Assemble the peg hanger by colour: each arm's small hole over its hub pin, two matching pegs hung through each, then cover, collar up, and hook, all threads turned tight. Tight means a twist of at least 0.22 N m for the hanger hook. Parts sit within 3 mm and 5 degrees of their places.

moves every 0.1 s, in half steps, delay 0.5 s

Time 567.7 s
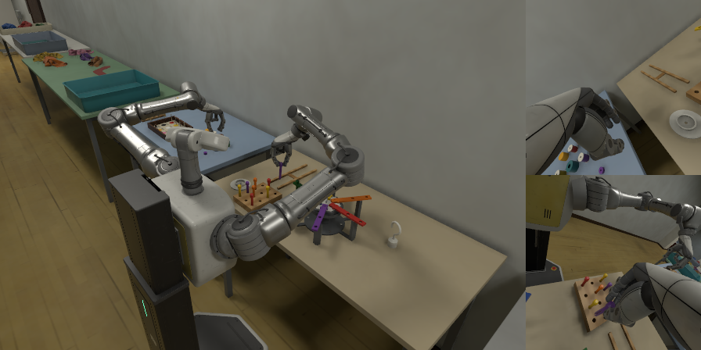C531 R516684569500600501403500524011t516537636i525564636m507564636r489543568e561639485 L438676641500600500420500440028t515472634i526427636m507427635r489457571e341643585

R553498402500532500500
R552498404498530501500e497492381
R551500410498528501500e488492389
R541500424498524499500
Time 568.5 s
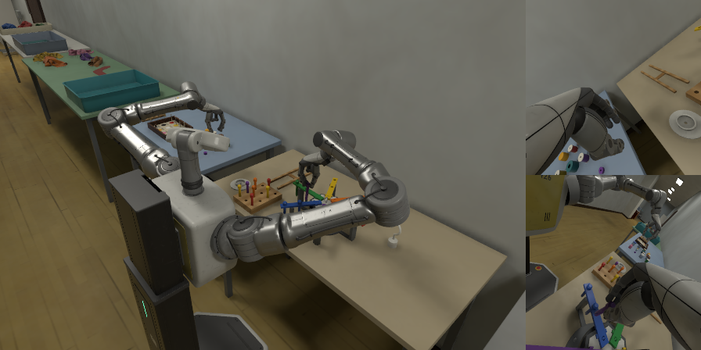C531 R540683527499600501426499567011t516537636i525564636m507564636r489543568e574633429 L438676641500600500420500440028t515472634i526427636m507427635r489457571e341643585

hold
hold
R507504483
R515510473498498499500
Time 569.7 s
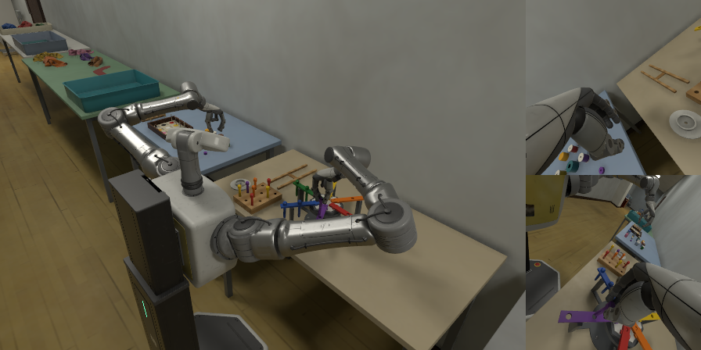C531 R549689511500600498435501576011t516537636i525564636m507564636r489543568e571636408 L438676641500600500420500440028t515472634i526427636m507427635r489457571e341643585

R499530498e503506503
R501540498e505508503
R499544498
R499542498
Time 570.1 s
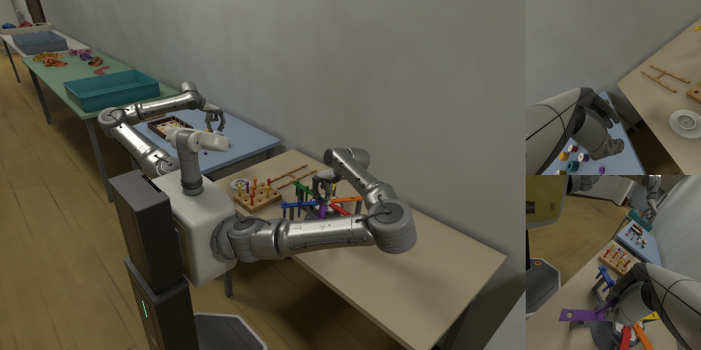C531 R549691512501600498435502576011t516537636i525564636m507564636r489543568e571636408 L438676641500600500420500440028t515472634i526427636m507427635r489457571e341643585

R501534496
R501522498
R499514498
R499506498
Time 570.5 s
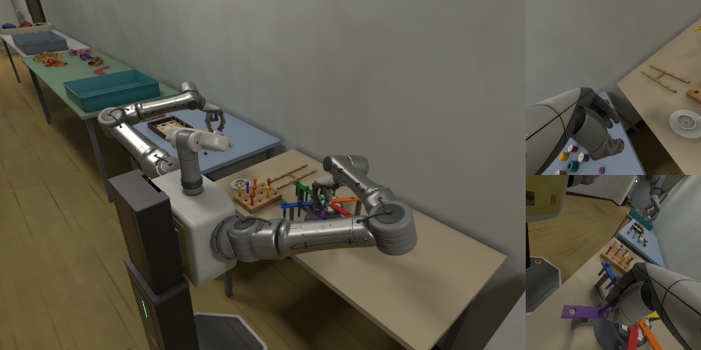C531 R549698512501600498435502576011t516537636i525564636m507564636r489543568e572638409 L438676641500600500420500440028t515472634i526427636m507427635r489457571e341643585

R499502498
hold
hold
hold
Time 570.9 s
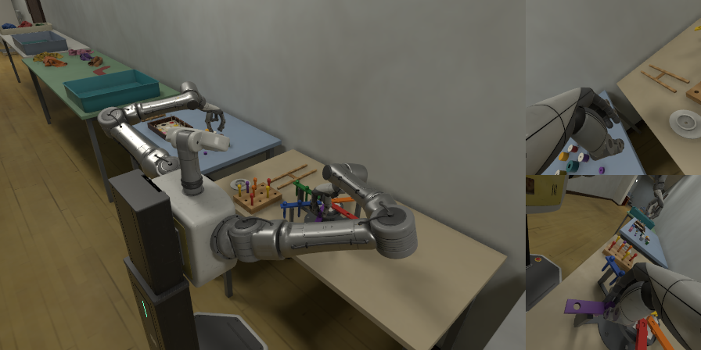C531 R549705512501600498435502576011t516537636i525564636m507564636r489543568e573641409 L438676641500600500420500440028t515472634i526427636m507427635r489457571e341643585

R501500498t500501500i500499500m500499500
Rt500499500i500499500m500499500
Ri500501500m500501500
hold
R499490496t500499500i500502500m500502500
R499478498i500502500m500502500
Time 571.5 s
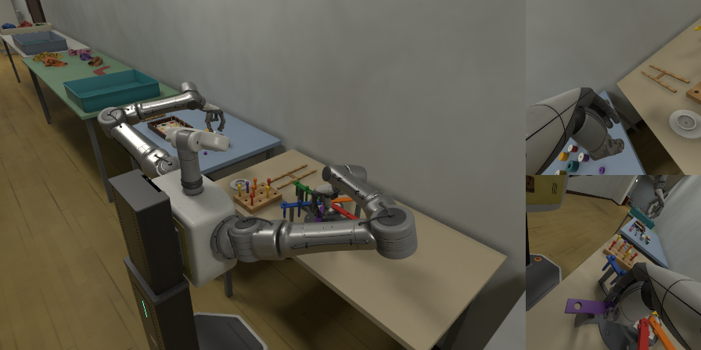C531 R549706512501600498435502576011t516537636i525564636m507564636r489543568e573641409 L438676641500600500420500440028t515472634i526427636m507427635r489457571e341643585

R495466503502502501500t499495500i500505500m500505500
R490462508502504501500t499493499i500508500m500507500r500500502
R475474522500508500500t499492499i500510500m500509500e500480523
R459490539500512500500t499494499r500500502e503480542
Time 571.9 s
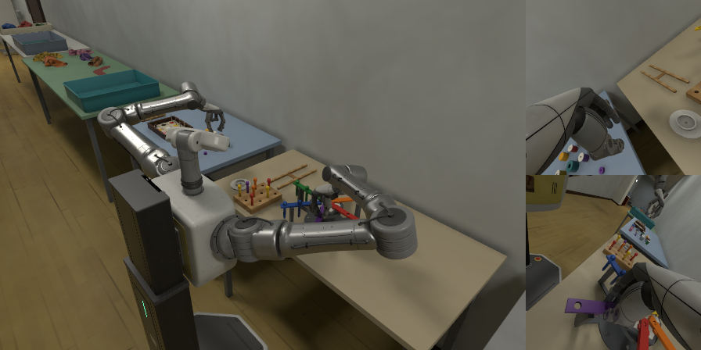C531 R549706512501600498435502576013t516536636i525565636m507564636r489543568e573642409 L438676641500600500420500440028t515472634i526427636m507427635r489457571e341643585

R444498555500518500500i501503499m500503499e507482558
R433498565500522500500i501499499r500500501e508480572
R428498570502524501500e505478582
R425498571504524501500i500499500e499478589
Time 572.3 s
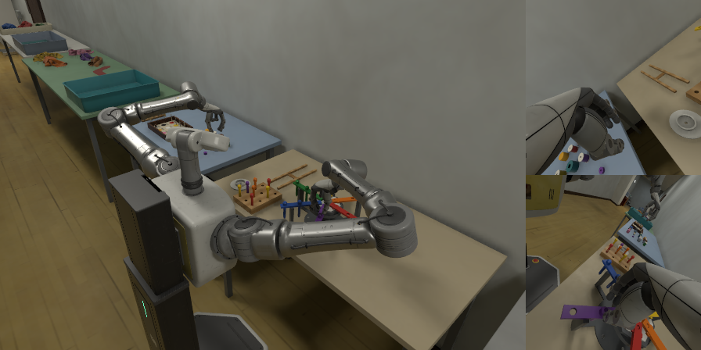C531 R548700513501600499436501577023t515531636i525571636m507570636r489543569e572639409 L438676641500600500420500440028t515472634i526427636m507427635r489457571e341643585

R423498572504522501500
R423498572504524501500
R425500571502524501500
R427500572502524501500
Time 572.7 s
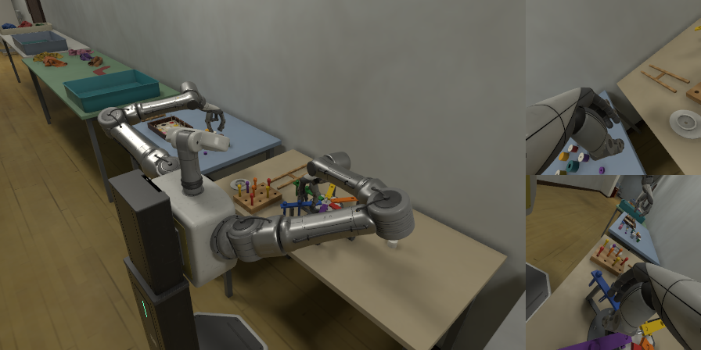C531 R536699524501600498446503584034t514525635i526577635m507575635r489543571e573634421 L438676641500600500420500440028t515472634i526427636m507427635r489457571e341643585

R427498574504524501500
R425498573504524499500
R425498573504524499500e458500611
R425498573504524501500e449496606
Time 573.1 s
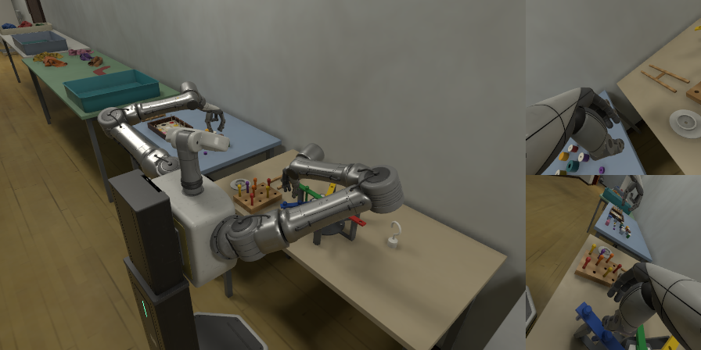C531 R520698541500600498462502593034t514525635i526576635m507576635r489543571e573630442 L438676641500600500420500440028t515472634i526427636m507427635r489457571e341643585

R427498572502524501500
R427498572502524499500
R431506566502522499500
R439514558502520501500
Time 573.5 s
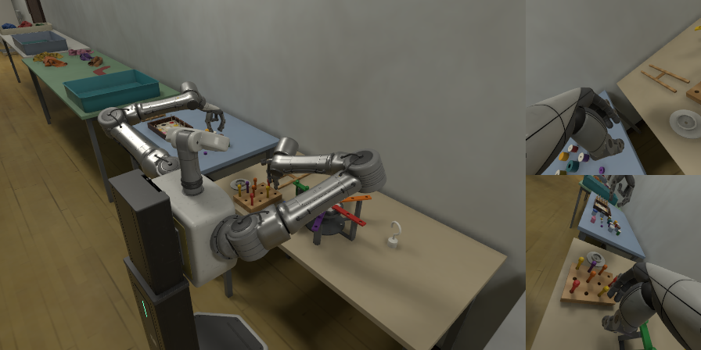C531 R504699557500600498480502598034t514525635i526576635m507576635r489543571e567631467 L438676641500600500420500440028t515472634i526427636m507427635r489457571e341643585

R455530544504514501500
R472544526504508499500e472532544
R489542511502504499500e486530527
R496528501502502501500e496522514
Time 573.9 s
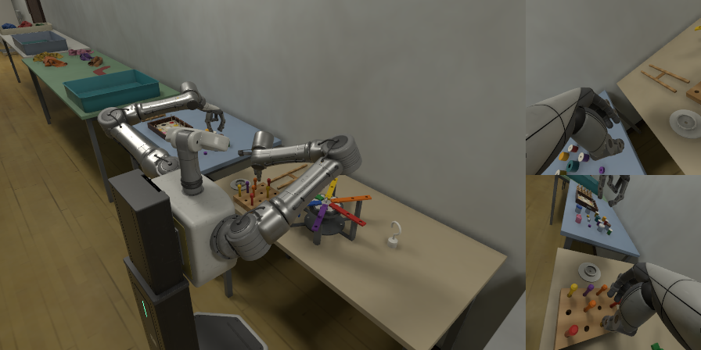C531 R487699573500600499498501600034t514525635i526576635m507576635r489543571e554629489 L438676641500600500420500440028t515472634i526427636m507427635r489457571e341643585

R499514498
hold
hold
hold
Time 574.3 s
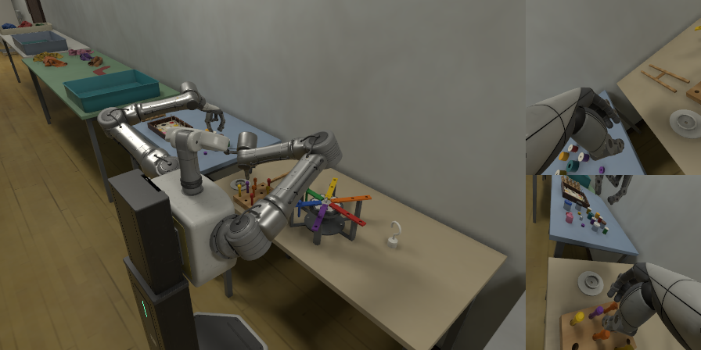C531 R477705583500600500508500600034t514525635i526576635m507576635r489543571e544634503 L438676641500600500420500440028t515472634i526427636m507427635r489457571e341643585

R501510498t501505499i500498500m500497500
R501522498t501508499i500494500m500493500
R501526498t502511500i500491500m500491500
R501524496t501509500i500490500
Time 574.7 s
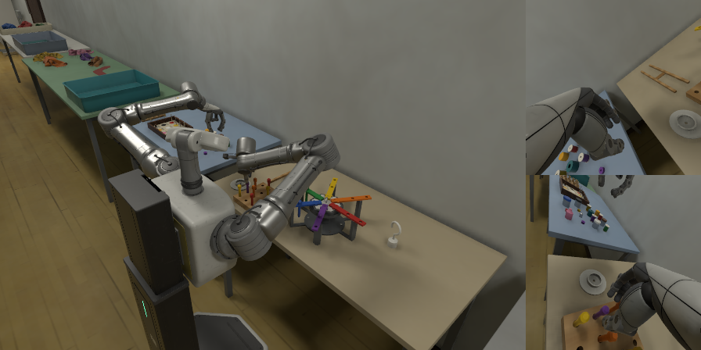C531 R477710584500600500509500600034t514525635i526576635m507576635r489543571e543636504 L438676641500600500420500440028t515472634i526427636m507427635r489457571e341643585

R499516496t500502500i500496500m500495500
Rt500502500i500496500m500496500
Rt500502499i499500499m500499499
Rt500504499i499500500r500501498
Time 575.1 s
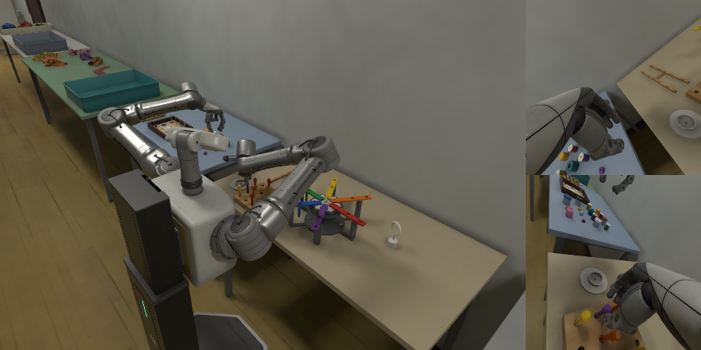C531 R477713584500600500509500600024t515531634i526572635m507571635r489543571e544638505 L438676641500600500420500440028t515472634i526427636m507427635r489457571e341643585

R501498498t500502500i499499500m499499500r500500497
Ri500499500
hold
Ri500499500
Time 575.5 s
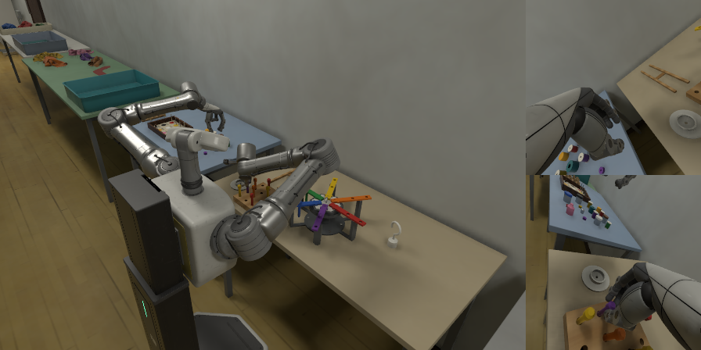C531 R477716584500600500509500600012t516536634i526564635m507564635r489543571e544641506 L438676641500600500420500440028t515472634i526427636m507427635r489457571e341643585

Rt500501500
hold
hold
hold
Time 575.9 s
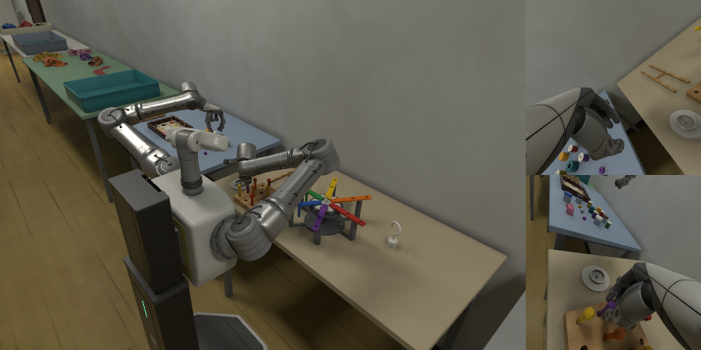C531 R477716584500600500509500600012t516537634i525565635m506565635r489543568e544641506 L438676641500600500420500440028t515472634i526427636m507427635r489457571e341643585

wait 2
R501488498
R501474498
R501452496
R499432496e489450487
R499414496
R502402492500498500500
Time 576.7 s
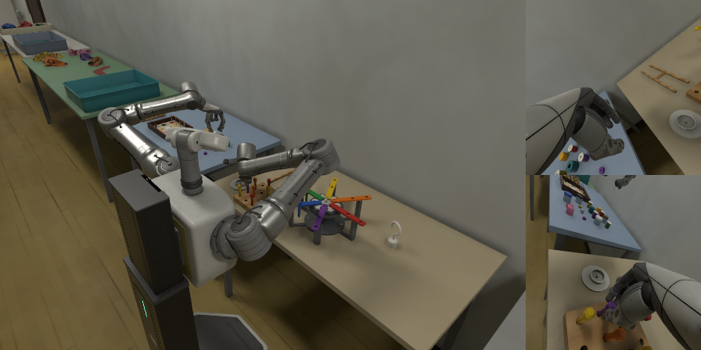C531 R477716584500600500509500600012t516536635i525564635m506564635r489543568e544641506 L438676641500600500420500440028t515472634i526427636m507427635r489457571e341643585

R514408479498494499500
R527420462498492499500
R541446441500486500500e540470434
R551470425500482500500e557486420
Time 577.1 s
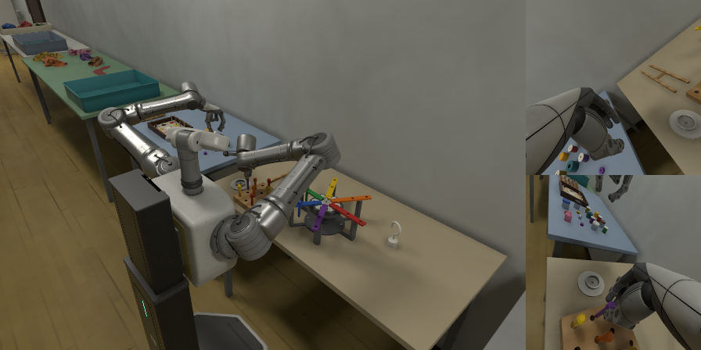C531 R477704584500600500509500600012t516536635i525564635m506564635r489543568e543634503 L438676641500600500420500440028t515472634i526427636m507427635r489457571e341643585

R560488417500480500500e564504414
R560496415500478500500e564512407
R560500415498478499500e559514402
R561502413498478499500e550514397
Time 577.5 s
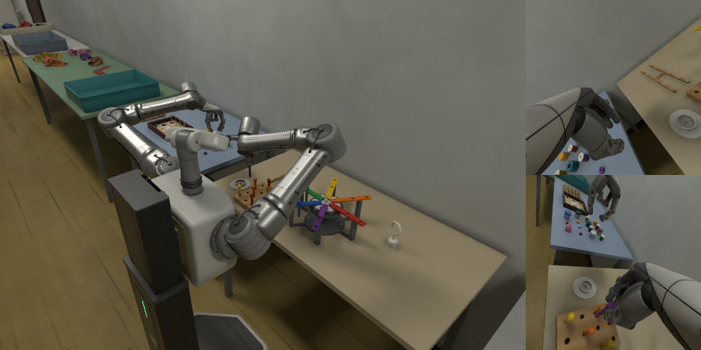C531 R481685578500600500504500600012t516536635i525564635m506564635r489543568e545623494 L438676641500600500420500440028t515472634i526427636m507427635r489457571e341643585

R561502413498478501500
R561500411498478501500
R563500411498478499500
R561502413498478499500
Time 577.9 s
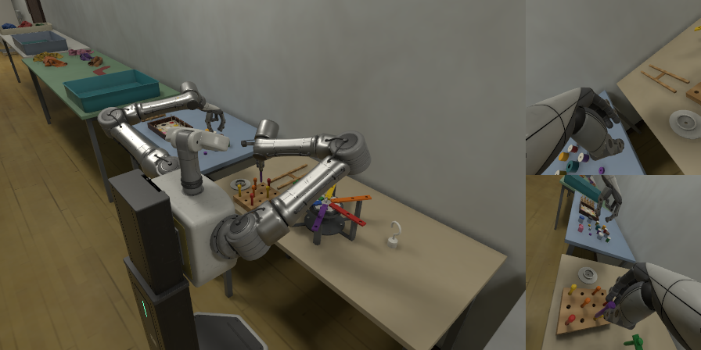C531 R494683561500600501489499599012t516536635i525564635m506564635r489543568e559622475 L438676641500600500420500440028t515472634i526427636m507427635r489457571e341643585

R561502413498478499500
R561500413498478499500e501516388
R561500413498478501500e493518393
R563500413498478501500e488522397
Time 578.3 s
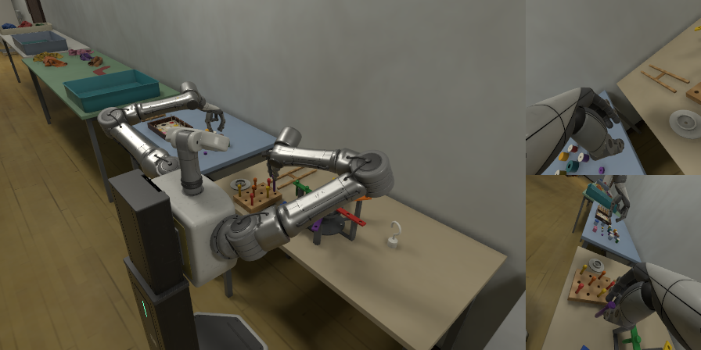C531 R507683542500600501472499596012t516536635i525564635m506564635r489543568e569625450 L438676641500600500420500440028t515472634i526427636m507427635r489457571e341643585

R562500415498478499500e484522407
R557500420498480499500e480520418
R547502432498482499500
R537504448496486499500
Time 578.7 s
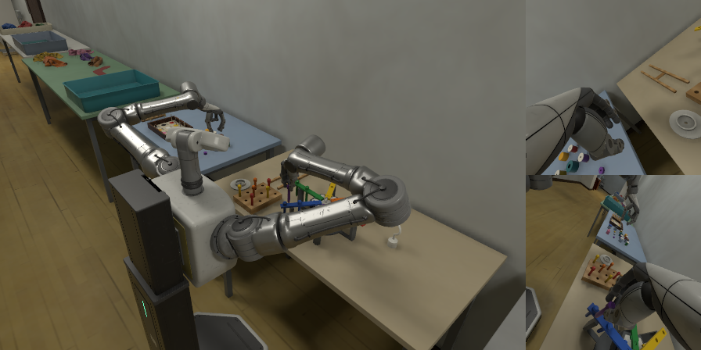C531 R521683523500600501457499590012t516536635i525564635m506564635r489543568e572629425 L438676641500600500420500440028t515472634i526427636m507427635r489457571e341643585

R523510469496492499500
R510516484
R504512493
hold
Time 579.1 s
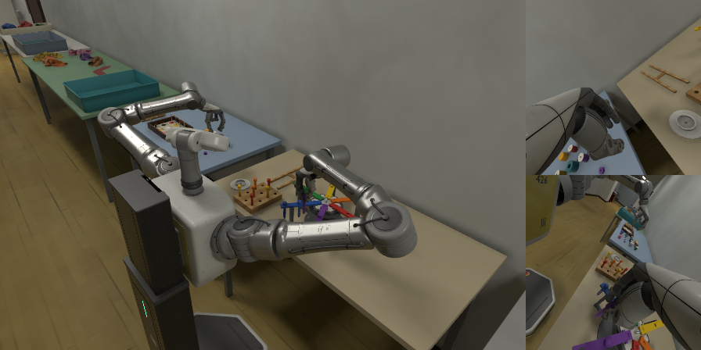C531 R534683506500600501443499582012t516536635i525564635m506564635r489543568e568634402 L438676641500600500420500440028t515472634i526427636m507427635r489457571e341643585

hold
hold
R513504491
R525510484
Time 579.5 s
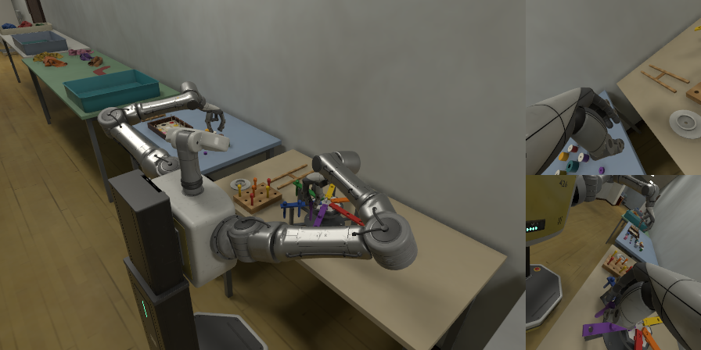C531 R538686500500600500439500579012t516536635i525564635m506564635r489543568e566636396 L438676641500600500420500440028t515472634i526427636m507427635r489457571e341643585

R523512483499500502500
R513512489
R506510493
R501506496
R499504498
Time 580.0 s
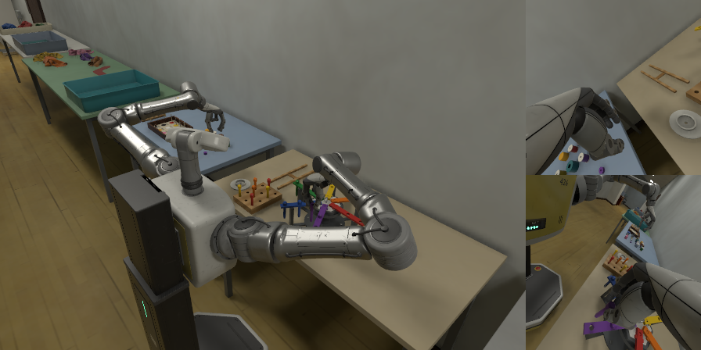C531 R539686500500600500439500579012t516536635i525564635m506564635r489543568e566637395 L438676641500600500420500440028t515472634i526427636m507427635r489457571e341643585

R499508498
R499514498
R499520498
R499530498
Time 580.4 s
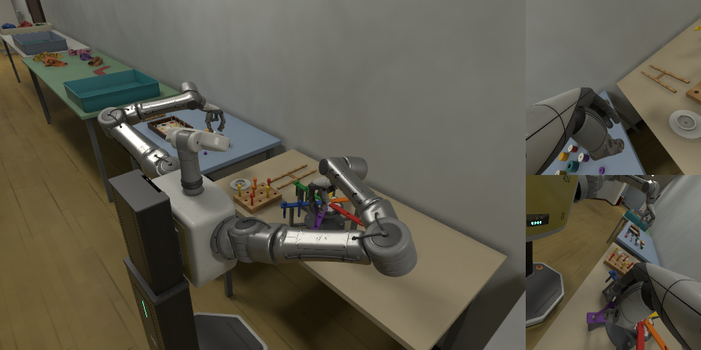C531 R543689498499600500439500579012t516536635i525564635m506564635r489543568e565639393 L438676641500600500420500440028t515472634i526427636m507427635r489457571e341643585

R501540498
R501544498
R499542498e505508503
R499532498
